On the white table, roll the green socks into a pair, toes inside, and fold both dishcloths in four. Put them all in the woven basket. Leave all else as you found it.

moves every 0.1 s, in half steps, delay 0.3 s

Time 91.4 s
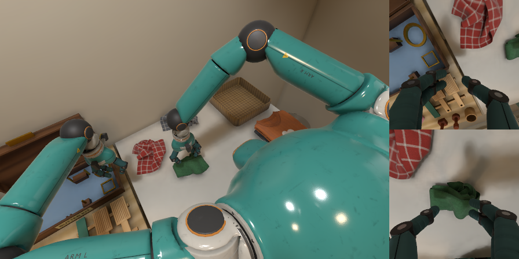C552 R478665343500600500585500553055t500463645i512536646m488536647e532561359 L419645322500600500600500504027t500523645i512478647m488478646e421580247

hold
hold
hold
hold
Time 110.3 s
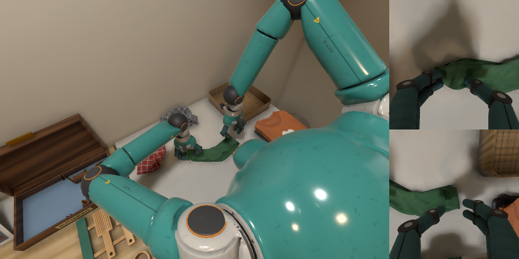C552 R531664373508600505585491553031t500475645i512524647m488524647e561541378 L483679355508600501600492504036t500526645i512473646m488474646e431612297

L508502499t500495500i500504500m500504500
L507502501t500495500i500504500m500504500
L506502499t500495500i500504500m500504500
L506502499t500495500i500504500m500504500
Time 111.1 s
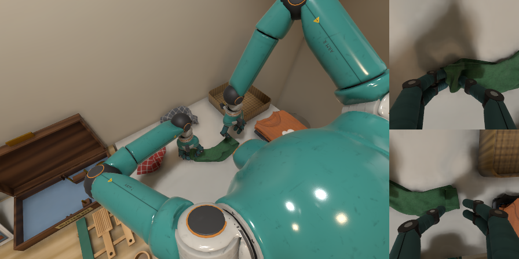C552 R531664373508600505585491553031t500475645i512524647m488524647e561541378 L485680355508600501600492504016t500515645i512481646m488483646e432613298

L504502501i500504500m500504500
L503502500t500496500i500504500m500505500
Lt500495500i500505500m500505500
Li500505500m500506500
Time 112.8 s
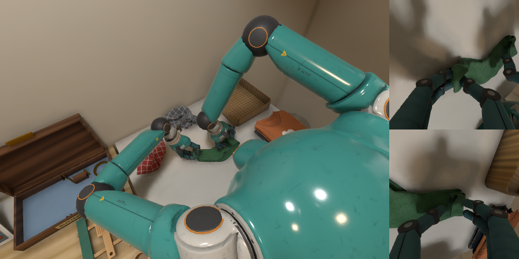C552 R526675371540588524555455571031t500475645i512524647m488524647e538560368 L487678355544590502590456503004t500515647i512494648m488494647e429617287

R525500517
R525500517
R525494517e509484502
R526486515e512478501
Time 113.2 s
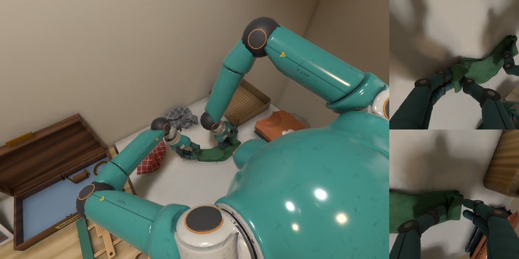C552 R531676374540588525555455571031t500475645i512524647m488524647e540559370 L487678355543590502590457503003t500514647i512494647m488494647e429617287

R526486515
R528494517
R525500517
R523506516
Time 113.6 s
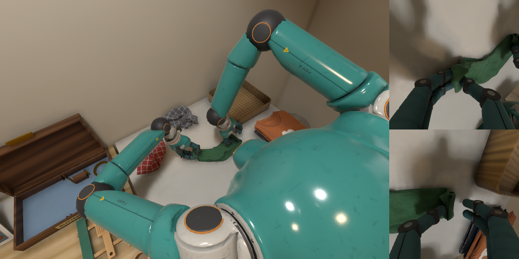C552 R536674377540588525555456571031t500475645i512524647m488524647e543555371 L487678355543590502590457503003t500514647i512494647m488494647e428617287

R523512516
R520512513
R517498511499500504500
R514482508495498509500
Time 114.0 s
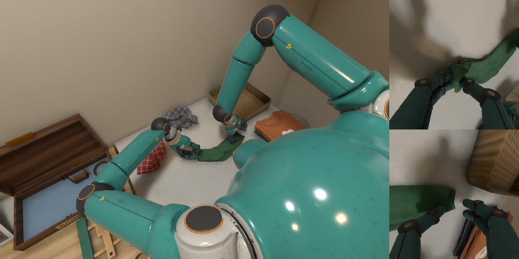C552 R542675381540588524555456571031t500475645i512524647m488524647e545555374 L487678355543590502590457503003t500514647i512494647m488494647e428617287

R511460506488496519500
R508444503480492525500e599438539
R504436501474478530500e636446556 L502500501
R504440498471466533500
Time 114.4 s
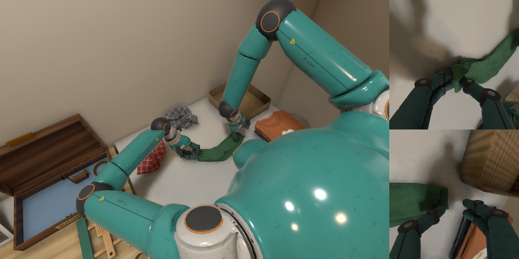C552 R545671382533592521557463573031t500475645i512524647m488524647e552549377 L487678355543590502590457503003t500514647i512494647m488494647e428617287

R504452498473466532500e649492550
R501458498479474524500e638512544
R503478500487486513500e581518526
Re527508508
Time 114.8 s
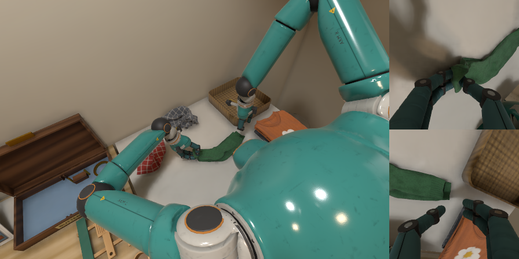C552 R545658382506600506545492589031t500475645i512524647m488524647e584540388 L487678355543590502590457503003t500514647i512494647m488494647e429617287

hold
hold
hold
hold
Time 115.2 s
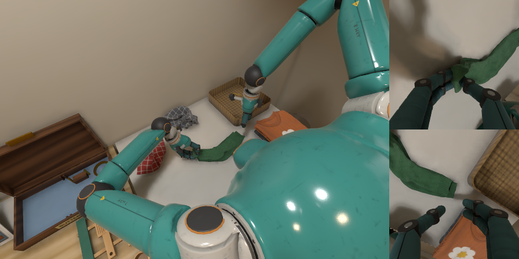C552 R545656381500600500539500592031t500475645i512524647m488524647e594543391 L487678355543590502590457504003t500514647i512494647m488494647e429617287

hold
hold
hold
hold
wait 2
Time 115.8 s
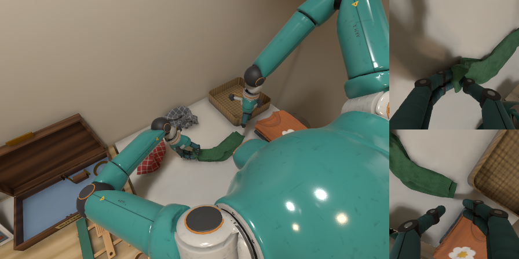C552 R545656381500600500539500592031t500475645i512524647m488524647e594542391 L487678355543590502590457503003t500514647i512494647m488494647e429617287

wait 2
R518480509500480500500e549508508 L510486500500500520500
R541462519500460500500e600518512 L523472500498500542500
R554454525500448500500e621528508 L532470502497500556500
R557450527500442500500e618526496 L533478503496498563500
R559450528498440499500 L533488500494498566500
R559450531498438499500 L533494500495498568500
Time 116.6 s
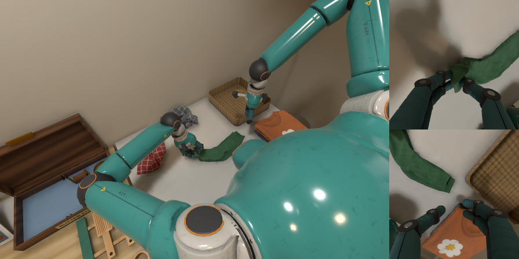C552 R552648385500600501514500599031t500475645i512524647m488524647e612546393 L490674355518598501598482504003t500514647i512494647m488494648e431611297

R564454532498438499500 L535502504497498566500e608470615
R570460534501438498500 L536512503495498565500e625456610
R574468538501438498500 L534518502496498558500e629458591
R578476543498438499500 L529522502498498544500e616474563
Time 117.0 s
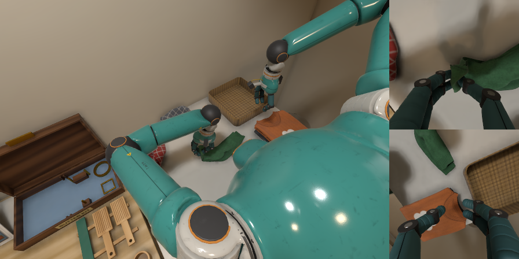C552 R566638391500600500468500595031t500475645i512524647m488524647e634550387 L496672356468595498595532506002t500513646i512493648m488494648e450605322

R579478544498438499500 L514514501499500524500e569488531
R579480544501438498500 L504504498499500507500
R578480543501438498500
R576482542500440497500
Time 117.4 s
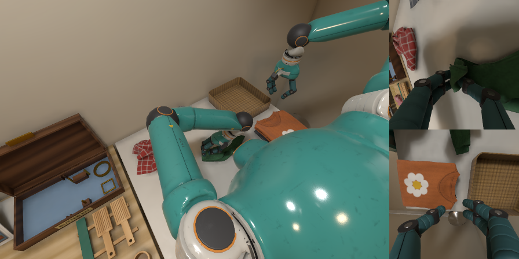C552 R583632400499600499428500570031t500475645i512524647m488524647e652557378 L502676356438579496578562506002t500513646i512493648m488493648e473598337

R572484538500448497500
R558486533501458498500
R534492519501476498500
R511498506
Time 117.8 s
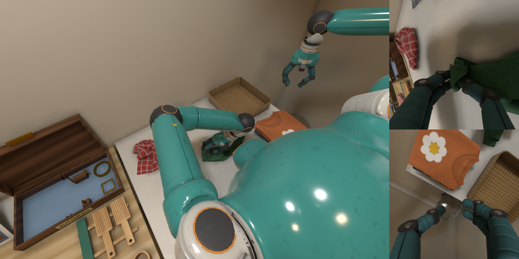C552 R600628409500600500406500533031t500475645i512524647m488524647e663565370 L502676356438579496578562506002t500512646i512493648m488493648e473598337

hold
hold
hold
hold
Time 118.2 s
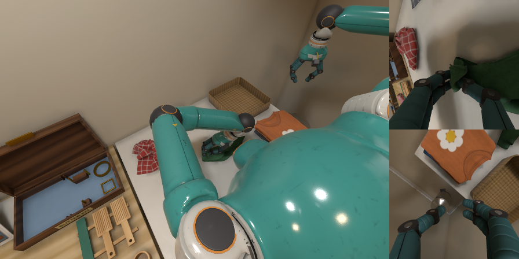C552 R604627412500600500403500523031t500475645i512524647m488524647e664566368 L501676356439579496579562506002t500512646i512493648m488493648e473598337

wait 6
Lt500485494i500512495m500513494
Lt500493496i500503496m500504496
Lt500505499i500491498m500490498
Lt500512500i500484499m500484499
Lt500514500i500484499m500483499
Li500488500
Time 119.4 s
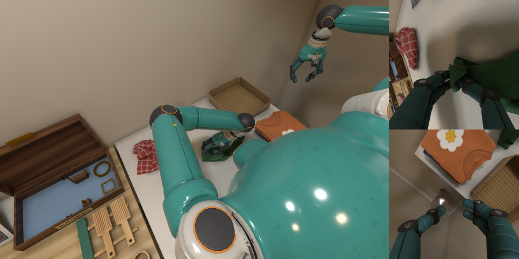C552 R604627412500600500403500523031t500475645i512524647m488524647e664566368 L501676356439579496579562506004t500512645i512491647m488491647e473598337

Lt500504500i500495500m500495500
hold
L504496501
L519482502500500497500i500501500e515474510
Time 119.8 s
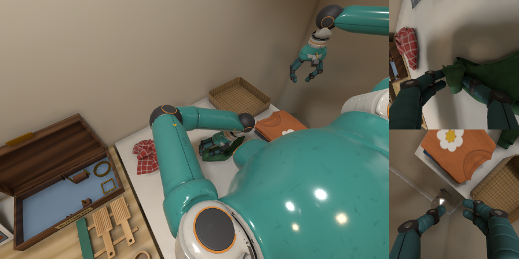C552 R604627412500600500403500523031t500475645i512524647m488524647e664566368 L501676356438579496578562506032t500525645i512476646m488476646e473598337

L526464503500500490500e511444509
L516444502502500468500e457430487
L499436502504500447500
L481446498504500437500
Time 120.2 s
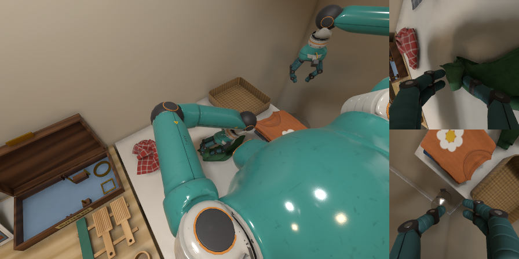C552 R604627412500600500403500523031t500475645i512524647m488524647e664566368 L505672356441581496581559506032t500525645i512476646m488476647e475593338

L471462498505500435500
L464480497505502435500
L457494497502502436500
L447506496502500436500
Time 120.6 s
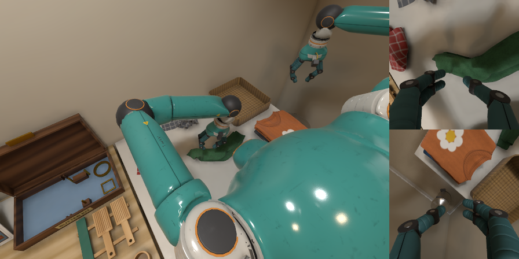C552 R604627412500600500403500523031t500475645i512524647m488524647e664566368 L503661356481598499598519507032t500525645i512476646m488476647e449585324

L441514497505500438500
L443520498506500447500
L453518499504500460500
L474510500500500480500
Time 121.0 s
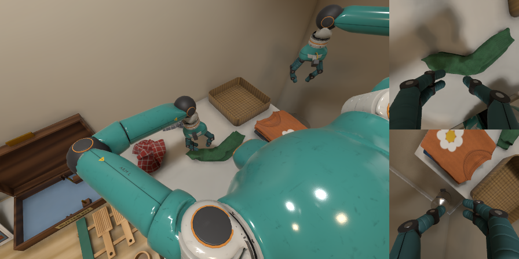C552 R604627412500600500403500523031t500475645i512524647m488524647e664566368 L493661355529596502595470505032t500525645i512476646m488476647e428593298

hold
L501502498500500500500
L501502498
L500506500501500506500t500504500i500495500m500496500
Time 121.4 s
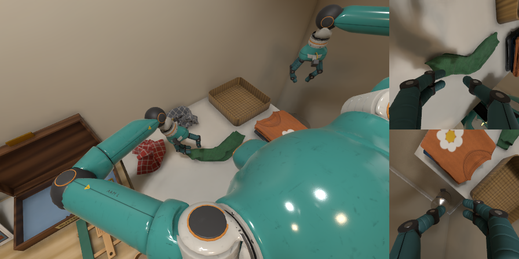C552 R604627412500600500403500523031t500475645i512524647m488524647e664566368 L487663355547588503588453505032t500525645i512476646m488476647e425599289

L500518500498502522500
L502530497496504538500t500504500
L504536498496504550500
L503540500498504552500
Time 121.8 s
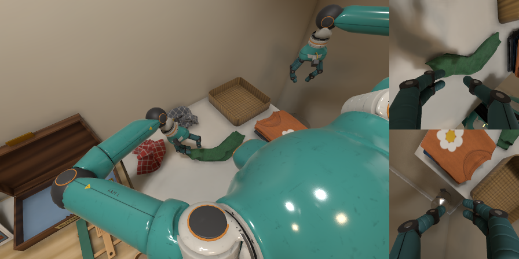C552 R604627412500600500403500523031t500475645i512524647m488524647e664566368 L487665355541591502591459505037t500528645i512473646m488474647e425598291

L500540500500504543500
L498540499499502530500
L498536499
L500530500
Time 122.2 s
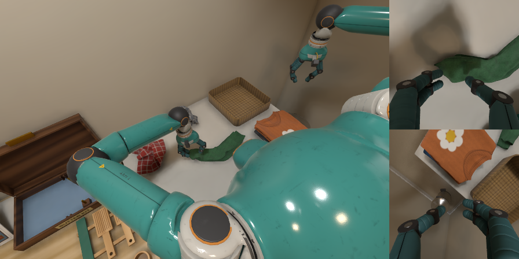C552 R604627412500600500403500523031t500475645i512524647m488524647e664566368 L487674355506600500600494502041t500530645i512471646m488472647e432596304

L500516500
hold
hold
hold
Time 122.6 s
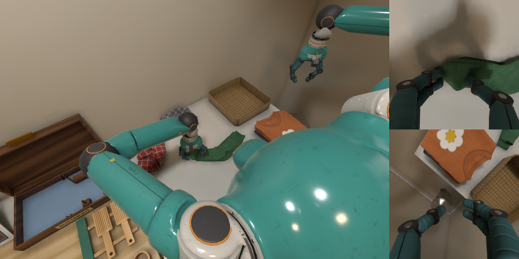C552 R604626412500600501403500523031t500475645i512524647m488524647e664566368 L487679355501600500600499502040t500529645i512471646m488472647e434599306

L498506499500500503500t500496501i500505501m500505500
hold
Li500505500m500505500
Lt500495500i500506500m500505500
Lt500495500i500506500m500505500
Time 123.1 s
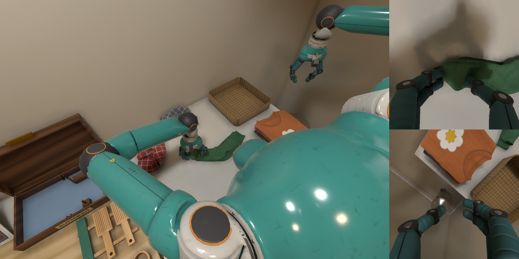C552 R604627412500600500403500523031t500475645i512524647m488524647e664566368 L487679355500600501600500502038t500528645i512473647m488474647e434599306

Lt500495500i500506500m500505500
Lt500495500i500506500m500505500
Lt500495500i500506500m500505500
Lt500495500i500506500m500505500
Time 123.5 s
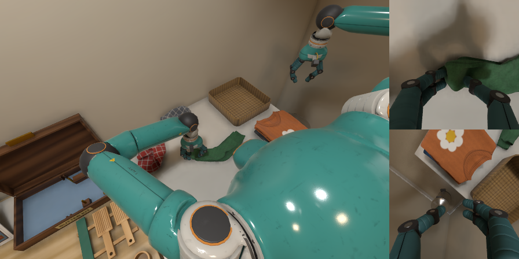C552 R604627412500600500403500523031t500475645i512524647m488524647e664566368 L487679355500600501600500502027t500524646i512479647m488480647e434599306

Lt500496500i500506499m500506499
Lt500496501i500506500m500506500
Lt500496501i500506500m500505500
Lt500496500i500505500m500505500
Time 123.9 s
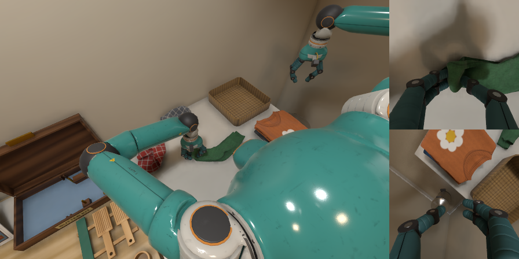C552 R604627412500600500403500523031t500475645i512524647m488524647e664566368 L487679355500600501600500502017t500519645i512485647m488485647e434599306

Lt500501500i500506500m500505500
Li500507499m500506500
Li500507499m500506500
Li500507499m500506499
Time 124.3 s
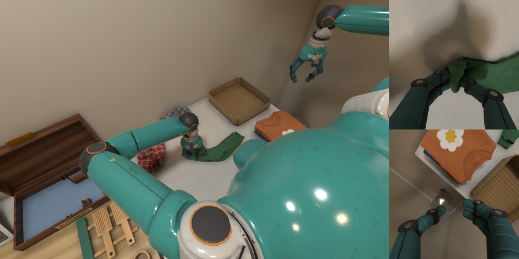C552 R604627412500600500403500523031t500475645i512524647m488524647e664566368 L487679355500600501600500502008t500516646i512491647m488490647e434599306

Li500504499m500504499
Lt500495499i500505498m500504498
Lt500491497i500507496m500507497
L504500498t500488496i500509495m500508496
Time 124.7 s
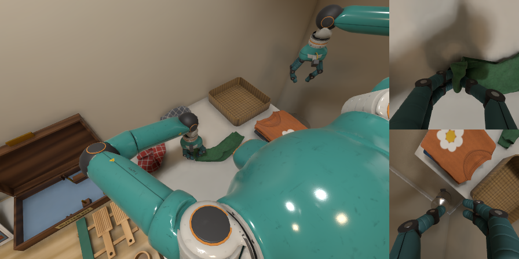C552 R604627412500600500403500523031t500475645i512524647m488524647e664566368 L486679355500600501600500502005t500517645i512496647m488496647e434599306

L513478500499498504500e509480517
L526456503499496512500
L539448502497496523500
L549456503497494533500
L558474504495492545500
L561492507495492552500
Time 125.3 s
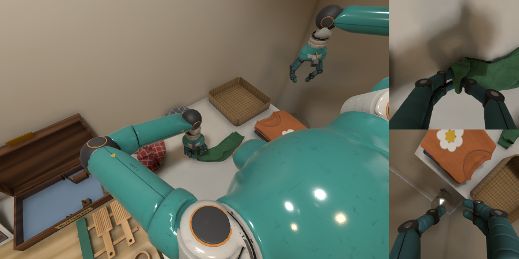C552 R604626412500600500403500523031t500475645i512524647m488524647e664566368 L490673355493600500600507504003t500516645i512496647m488497646e438593313

L558512507495492552500
L553526506494492546500m500508496e639508569
L546536503494494536500e625508547
L533534503499496524500e590518525
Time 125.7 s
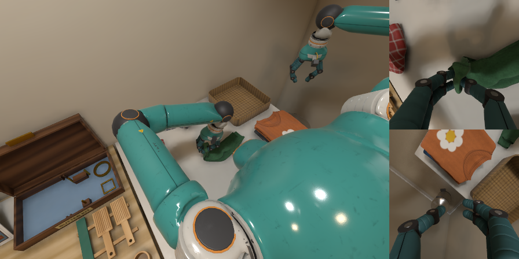C552 R604627412500600500403500523031t500475645i512524647m488524647e664566368 L502668356460592496591540509003t500516645i512496647m488496646e464592333

L517522501499498512500
hold
hold
hold
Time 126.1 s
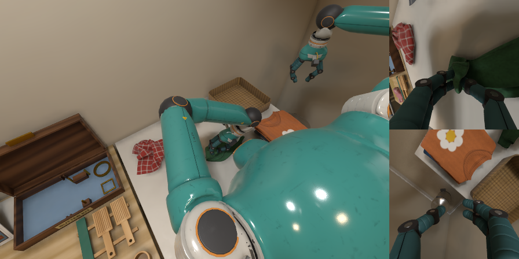C552 R604627412500600500403500523031t500475645i512524647m488524647e664566368 L510675357439579491578562512002t500516645i512496647m488496646e484595340

hold
Lt500491496i500508496m500507496
Lt500496498i500500498m500499498
Lt500504500i500488500m500487500
Lt500509501i500481500m500481500
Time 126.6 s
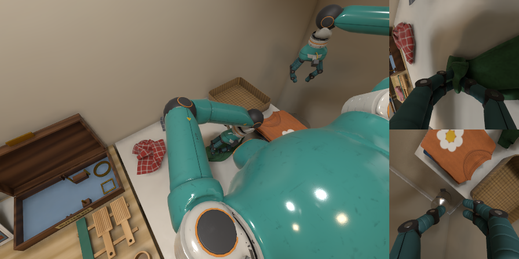C552 R604627412500600500403500523031t500475645i512524647m488524647e664566368 L510675357439579491578562511003t500516645i512496647m488496646e483595340

Lt500510501i500481500m500481501
Li500487500m500488501
Lt500503500i500495500m500495500
Lm500499500
L506496502i500501500
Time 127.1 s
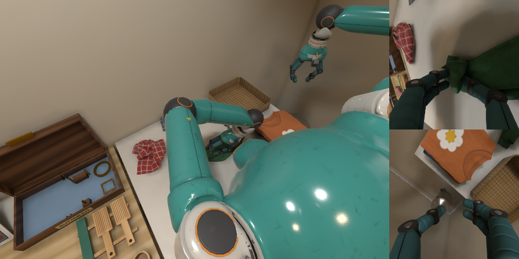C552 R604627412500600500403500523031t500475645i512524647m488524647e664566368 L510675357439579491578562511028t500524645i512478646m488479647e483595340

L520482503e522476507
L528466504502500491500e515454507
L516446502506500469500
L494434501507500449500
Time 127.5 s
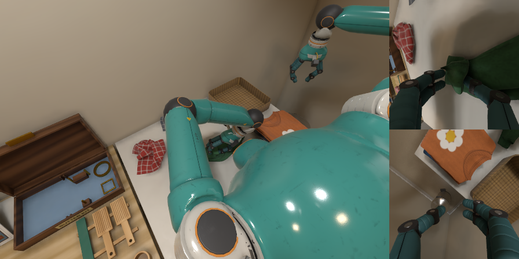C552 R604627412500600500403500523031t500475645i512524647m488524647e664566368 L511675357439579491578562511032t500525645i512476646m488476647e486593341

L468442495507504439500e344470439
L449460493508506435500e329500410
L439476493506506434500e335522386
L434490494506506434500e358534371
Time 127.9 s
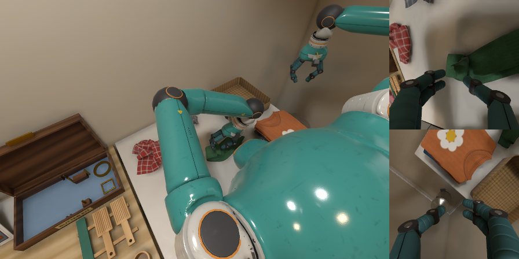C552 R604627412500600500403500523031t500475645i512524647m488524647e664566368 L514663357462592495592538512032t500525645i512476646m488476647e465582334

L432508493506504434500
L434518494505500438500
L440524496505500448500
L451520497505500461500
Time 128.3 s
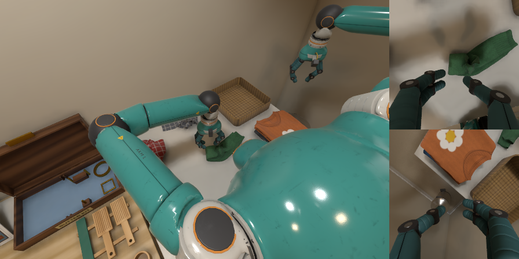C552 R604627412500600500403500523031t500475645i512524647m488524647e664566368 L501659356512599501599488508032t500525645i512476646m488476647e433589307

L476512499503500480500
L493504499501500493500
hold
hold
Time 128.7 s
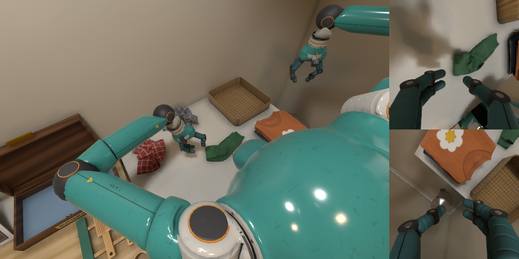C552 R604627412500600500403500523031t500475645i512524647m488524647e664566368 L490663355546589504589454507032t500525645i512476646m488476647e425598290

hold
L520522503500496497500t500504500i500496500m500496500
L539544508501492496500
L544552509501494496500
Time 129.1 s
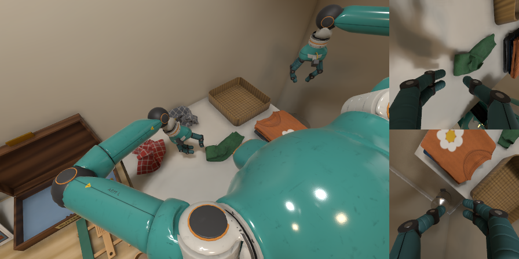C552 R604627412500600500403500523031t500475645i512524647m488524647e664566368 L490663355547588504588453507032t500525645i512476646m488476647e425598289

L541550506
L536544506501498498500
L530534503
L517516501
